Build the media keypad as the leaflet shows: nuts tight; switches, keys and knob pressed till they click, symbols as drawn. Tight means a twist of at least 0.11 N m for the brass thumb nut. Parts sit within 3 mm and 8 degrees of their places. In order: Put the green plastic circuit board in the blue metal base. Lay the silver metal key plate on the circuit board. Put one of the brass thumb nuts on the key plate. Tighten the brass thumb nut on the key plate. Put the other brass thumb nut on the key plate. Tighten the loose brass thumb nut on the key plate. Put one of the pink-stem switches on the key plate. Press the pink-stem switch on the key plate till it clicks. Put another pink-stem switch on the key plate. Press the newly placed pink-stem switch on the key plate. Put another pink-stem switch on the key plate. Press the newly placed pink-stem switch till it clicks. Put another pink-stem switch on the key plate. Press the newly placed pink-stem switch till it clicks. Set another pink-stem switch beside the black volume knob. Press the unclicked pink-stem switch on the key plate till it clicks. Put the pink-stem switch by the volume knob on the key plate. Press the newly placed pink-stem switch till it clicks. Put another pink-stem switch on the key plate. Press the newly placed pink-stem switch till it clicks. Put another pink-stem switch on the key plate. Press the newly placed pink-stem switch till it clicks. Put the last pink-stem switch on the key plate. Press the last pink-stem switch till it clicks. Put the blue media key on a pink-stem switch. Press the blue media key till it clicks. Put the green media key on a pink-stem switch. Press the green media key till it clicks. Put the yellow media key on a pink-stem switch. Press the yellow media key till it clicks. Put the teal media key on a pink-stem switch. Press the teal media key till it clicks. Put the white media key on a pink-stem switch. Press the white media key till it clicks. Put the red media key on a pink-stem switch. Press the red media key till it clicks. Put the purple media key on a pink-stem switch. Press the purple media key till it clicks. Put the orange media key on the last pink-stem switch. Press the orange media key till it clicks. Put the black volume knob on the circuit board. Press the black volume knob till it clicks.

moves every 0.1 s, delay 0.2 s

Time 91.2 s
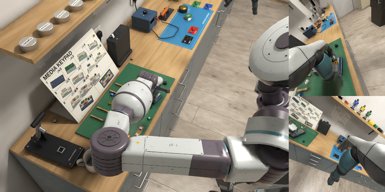C551 R625674537500600500414500551119t521486652i530630654m506630655e748655483 L521765468501600499478499402007t525461633i526423635m509446588e478679340

L500500499500466501500m500500504
L500500499500461501500e502522515
L501500499500456502500
L502499500500451502500e506520540
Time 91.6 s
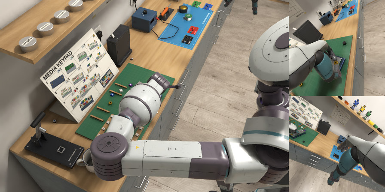C551 R625674537500600500414500552119t521486652i530630654m506630655e748655483 L520764468501600499523499403007t525461633i526423635m509446591e478686340

L502499500500451502500
L501500500499460502500e509514542
L501501499499473502500
L501499500499487502500
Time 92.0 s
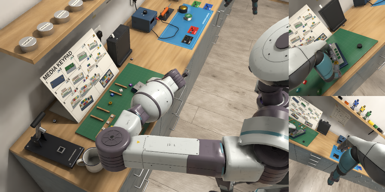C551 R625674537500600500414500552119t521486652i530630654m506630655e748654483 L521764467502600501580499440007t525461633i526423635m509446592e480695353

Lt499500500
hold
hold
Lt500498500i500503500
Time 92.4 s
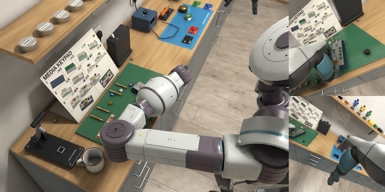C551 R625674537500600500414500552119t521486652i530630654m506630655e748654483 L521764467501600501592500462007t525461633i526423635m509446592e482698361

Lt500495500i500505500
hold
L500500500500502500500t500500499i500501499
L499500500500509500500t501498498i501502498m500500499
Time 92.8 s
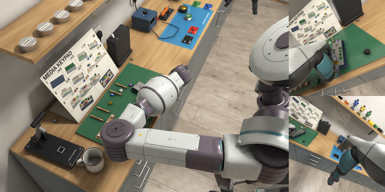C551 R625674537500600500414500552119t521486652i530630654m506630655e748654483 L521764467500600500592500462004t524460633i526424636m509446592e482698361

L499501500500517500500t501496498i501505497m500501496e495491483
L499500501500527500500t501495498
L499500501500536499500m500500496e492485465
L499500501501540499500t500494498m500500496
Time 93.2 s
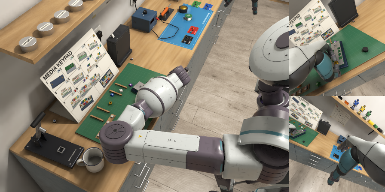C551 R625674537500600500414500551119t521486652i530630654m506630655e748654483 L521764467500600500587500450004t524460633i527425635m509446591e481696358

L499500501501541499500i501504498m500500496e495484465
L499500501501541499500m500500496
L499499501501540498500m500500496e498477479
L499500501500536498500
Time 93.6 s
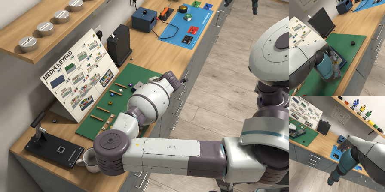C551 R625674537500600500414500552119t521486652i530630654m506630655e748655483 L521765468499600499546500411002t525459633i527426635m509446586e478689344

L500500502501532498500m500500497e500471500
L500500501501529498500
L499499501500527499500i500505499m500499498
L500500502500526499500
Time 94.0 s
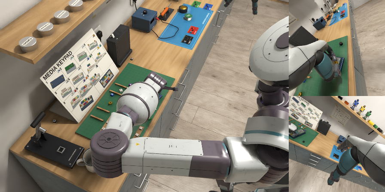C551 R625674537500600500414500552119t521486652i530630654m506630655e748654483 L521765468499600499494499400002t524458633i527426635m509446582e478678340

L500500502500527498500
L501500502500529498500i501505498m500499499e500540503
L501501502500530499500e501549505
L501501501499533499500
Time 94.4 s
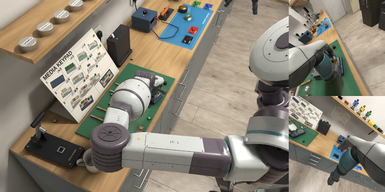C551 R625674537500600500414500552119t521486652i530630654m506630655e748654483 L521764469499600500455500411002t524458633i527426635m509445580e478676342

L502501501499537499500
L502501501499540499500e506517533
L502501501499541500500
L502501501499541500500
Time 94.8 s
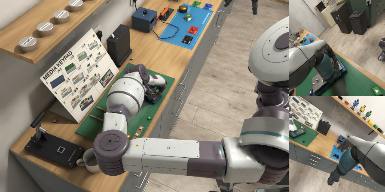C551 R625674537500600500414500552119t521486652i530630654m506630655e748655483 L521764469500600501418500442002t524458633i527426635m509445579e479693348

L503501500499541500500e511504545
L503501500498541500500
L503500500498541501500e512493543
L503501500499541501500e512485542
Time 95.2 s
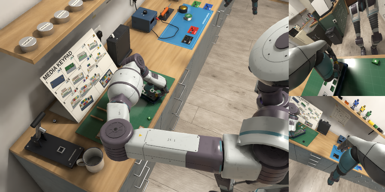C551 R624674537500600500414500552119t521486652i530630654m506630655e748654483 L521764469500600502400500499002t524458632i527426635m509445579e482697363

L502500499499541501500e513483540
L502500499498537501500
L502500499498529501500
L502500499499518501500e506494515
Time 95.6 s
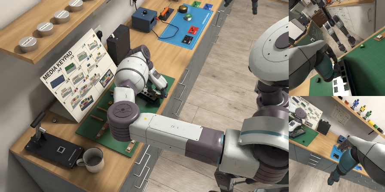C551 R625674537500600500414500552119t521486652i530630654m506630655e748654483 L522764469501600502417500556002t524458632i527427635m509445579e487692380

L502500499499508501500
L501500500
hold
hold
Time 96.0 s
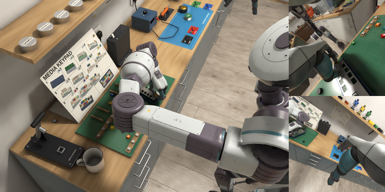C551 R624674537500600500414500551119t521486652i530630654m506630655e748655483 L522764469500600500437500578003t524459633i527427635m509445579e490690386

L501500500500500500500
Lt500496499i500503498
Lt500499500i500501500
Lt500501500i500499500
hold
Lt500501500i500499500
Lt500501500i500499500
Lt500502500i500498500
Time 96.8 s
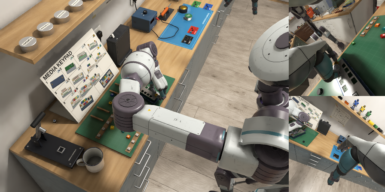C551 R625674537500600500414500552119t521486652i530630654m506630655e748655483 L522764469500600500437500578005t524460633i527426635m509445579e490690387

hold
L500501500500498500500
L500501500500489500500i500499500m500500502
L499500500500477500500t500499500m500501507e493504484
L498500500500463500500m500500507
L498500501501452500500m500500507e484506458
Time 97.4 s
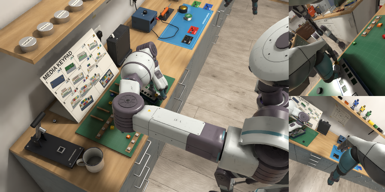C551 R625674537500600500414500552119t521486652i530630654m506630655e748655483 L523765469500600500432500573008t524462633i527424636m509445579e489691386

L498500500501446499500m500500505
L498499500501445499500t500499500e484502445
L498500499501445499500
L498498499502447499500e488490446
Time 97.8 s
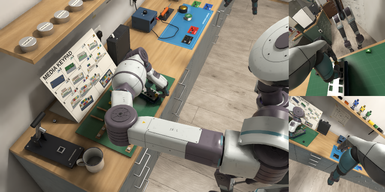C551 R624674537500600500414500551119t521486652i530630654m506630655e748655483 L522765469499600499401499517007t524462633i527423636m509445588e484694371

L498499499502453499500t500499500
L499498499502459500500e494480465
L500500499502463500500m500500501e496474474
L499499499502468500500m500500502
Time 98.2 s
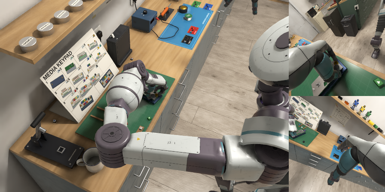C551 R625674537500600500414500551119t521486652i530630654m506630655e748655483 L521764469499600498417498444007t524461633i527423636m509445589e479689350

L499500499502472500500
L500500499502473500500
L500500499501473500500e500488494
L501499499501473500500
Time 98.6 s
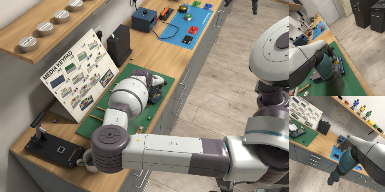C551 R625674537500600500414500552119t521486652i530630654m506630655e748654483 L520765469500600499454499411006t524461633i527423636m509446591e478678343

L501500498501473500500
L500500499501473501500
L500500499500471501500
L500500499500465501500m500500501e501521509
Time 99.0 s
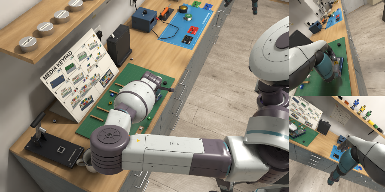C551 R625674537500600500414500551119t521486652i530630654m506630655e748654483 L521764468501600499493500400006t524461633i527423636m509445591e478677340

L500500499500459501500
L501500500500454502500e503521530
L501500499500449502500
L502499499499454502500e508517545
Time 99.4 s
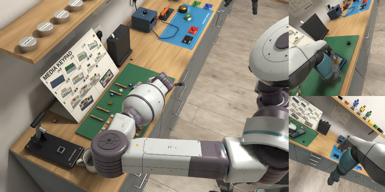C551 R625674537500600500414500552119t521486652i530630654m506630655e748654483 L520764468502600500542499409006t524461633i527423636m509446592e478686343

L502500500499464502500
L501500500499477502500
hold
hold
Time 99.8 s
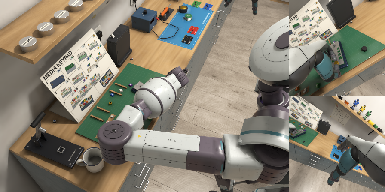C551 R625674537500600500414500552119t521486652i530630654m506630655e748654483 L521764467502600501589499454006t524461633i527423636m509446592e481694358

L500500500499500501500
L500500500i500501500m500500501e500495503
Lt500496500i500504500
Lt500495500i500505500
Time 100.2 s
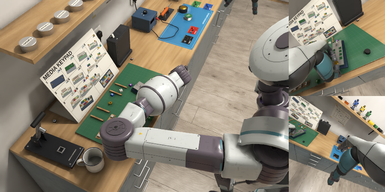C551 R625674537500600500414500552119t521486652i530630654m506630655e748654483 L521764467500600500592500461006t524461633i527423636m509446592e482695361

Lt500501500i500502500
Lt500499499i500502499m500500499
L500500500500506500500t501497498i501504497m500500496
L500500501500514500500t501494497i501505497
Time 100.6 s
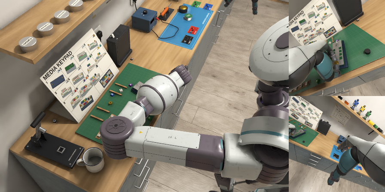C551 R625674537500600500414500552119t521486652i530630654m506630655e748655483 L521764467500600500592500461004t524460634i526425636m509446593e481694362

L499500501500523500500t501496498i501504498m500500496
L499500501500533500500t501495498i501504498m500500496e493486468
L499500501501539499500i501505498m500500496
L499500501501541499500t501494498m500500496e495484465
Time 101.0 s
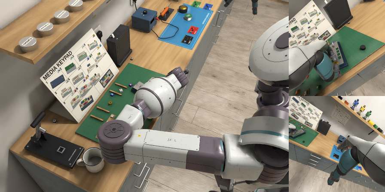C551 R625674537500600500414500551119t521486652i530630654m506630655e748655483 L521765467499600499579500439003t524460633i527426635m509445588e480693357

L499500501501541499500m500500496
L500500501500540498500m500500496e497478477
L501500501500537498500m500500496
L501499501501533498500e500473495
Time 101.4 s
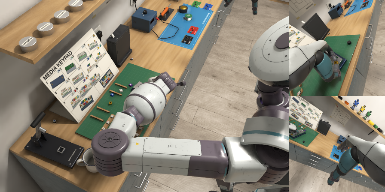C551 R624674537500600500414500552119t521486652i530630654m506630655e748655483 L520765468499600499530500405003t524459633i527426635m509445583e478685343

L500500501501530498500m500499497e502467505
L500500501500528499500
L500499501500526499500
L501500501500524498500
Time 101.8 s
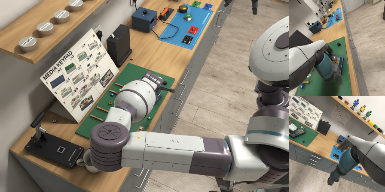C551 R624674537500600500414500552119t521486652i530630654m506630655e748654483 L520765468499600500482499402003t524459633i527426635m509445579e478673342

L501500502500526499500e498540498
L501500501500529499500e499554500
L501501500500532499500
L502500501499536500500
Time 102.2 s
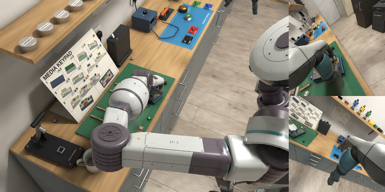C551 R625674537500600500414500551119t521486652i530630654m506630655e748654483 L521765469499600500446500416003t524459633i527426635m509444578e478677343

L502500501499539500500e505521530
L502500501499540500500
L502500500499541500500e508509540
L503500500499541500500
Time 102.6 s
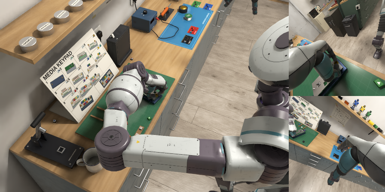C551 R625674537500600500414500552119t521486652i530630654m506630655e748655483 L521764469500600501410500456003t524459633i527426635m509444578e479692350

L503501500499541501500e511500543
L502501499499541501500
L502500499498540501500e513494542
L502500499498540502500e513484541
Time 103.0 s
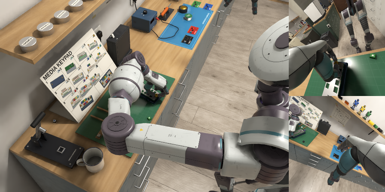C551 R624674537500600500414500552119t521486652i530630654m506630655e748654483 L522764469501600502401501515003t524459633i527426635m509444578e483695366

L502500499499539502500e513482538
L502500499499533502500
L501500499499524502500
L500500499499512502500
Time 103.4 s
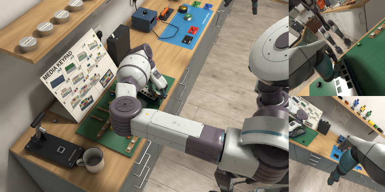C551 R625674537500600500414500552119t521486652i530630654m506630655e748654483 L522764469502600501426501567003t525459633i527427635m509444578e488691382

L500500499499504502500
hold
hold
Lt500496499i501503499
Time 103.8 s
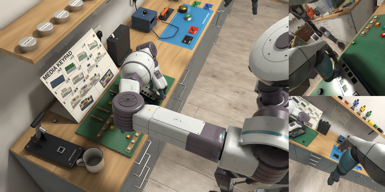C551 R624674537500600500414500552119t521486652i530630654m506630655e748654483 L523764469501600500438501578003t525459633i527427635m509444578e490690387

Lt500499500i500501500
Lt500501500i500499500
hold
Lt500501499i500499499
Li500499500
Lt500501500i500498500
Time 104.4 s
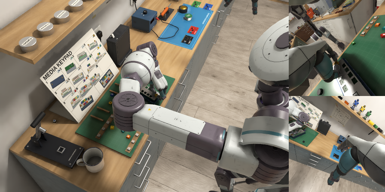C551 R625674537500600500414500552119t521486652i530630654m506630655e748654483 L523764469501600500437500578006t525461633i527426635m509444578e490690387

hold
L500500500500498500500
L500500500500489500500e496499492
L499501500500477500500
L498501500500462500500e488505471
L498500501501451500500
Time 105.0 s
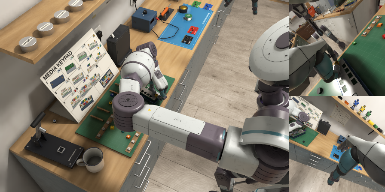C551 R625674537500600500414500552119t521486652i530630654m506630655e748655483 L523764469500600500432500574008t525462633i527424635m509444578e489690386

L497499500501447500500e483504450
L498500499501446499500
L498500500501445499500e485496444
L498501500502446499500t500499500i499499500m500501506
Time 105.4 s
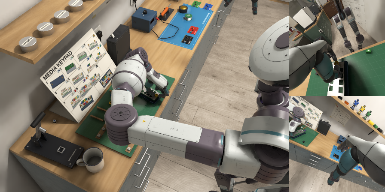C551 R624674537500600500414500551119t521486652i530630654m506630655e748655483 L522765469499600499401499517008t525462633i527424635m509444578e484692371

L498499499502453499500m500501507e491483454
L498498498502459499500
L499499499502463500500t500499500m500500503
L500500499502468500500m500500505e498470483
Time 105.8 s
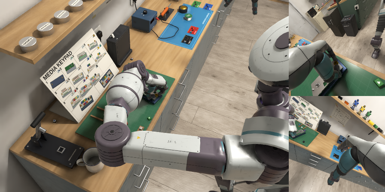C551 R625674537500600500414500551119t521486652i530630654m506630655e748655483 L521765469499600498417498444007t525462633i526423635m509445583e479687351

L500499500502473500500m500500506e501460495
L500499500501476500500
L500499499501477500500e501480495
L501501498501476500500e498511488
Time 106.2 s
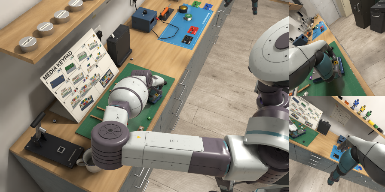C551 R625674537500600500414500551119t521486652i530630654m506630655e748655483 L521765469500600499453499412007t525461633i526423635m509446589e478673344

L500501498501473501500t499500500e497530486
L499500499500471501500
L499499499500471501500m500500501
L500500500500467501500
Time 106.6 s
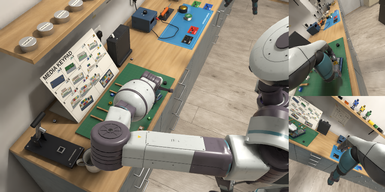C551 R625674537500600500414500551119t521486652i530630654m506630655e748655483 L521765468501600499489499401007t524461633i526423635m509445591e478674341

L501501500501461501500
L501500499500456502500e503523526
L500500498500451502500e506518540
L501499499500451502500m500500501
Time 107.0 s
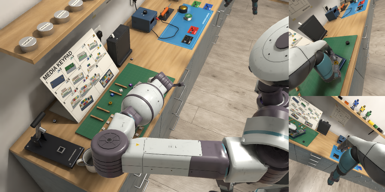C551 R625674537500600500414500552119t521486652i530630654m506630655e748655483 L521765468502600500538499407007t524461633i526423635m509445592e478685342

L502500500499460502500e509516543
L501500500498473502500
L501500500498487502500
Lt501500500
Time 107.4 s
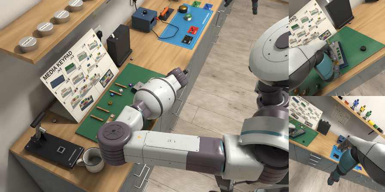C551 R625674537500600500414500552119t521486652i530630654m506630655e748654483 L521764467502600501587499451007t524461633i526423635m509446593e480693357

hold
hold
Lt500497500i500503500
Lt500495500i501505500
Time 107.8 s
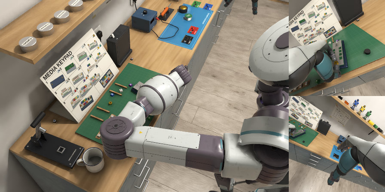C551 R625674537500600500414500552119t521486652i530630654m506630655e748655483 L521764467500600500592500462007t524461633i526423635m509446593e482694362

hold
L500500500500502500500t500500499i500501499
L499500500500509500500t500498498i500502498m500500498
L499501500500517500500t501496497i501504497m500501496e495491483
